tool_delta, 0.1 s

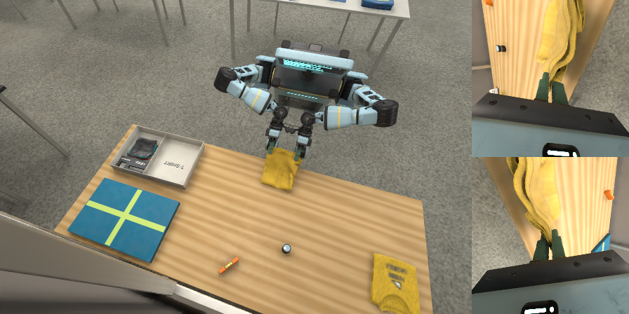R 163 1015 684, -18 77 -61, -26 -63 -73, 8. L 293 1017 642, -22 78 -59, 25 63 73, 8. Base. Camera 1136, -2 84 54, 100 2 0

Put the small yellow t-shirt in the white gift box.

R500513491510500500501 L500487491490500500501 B500500500
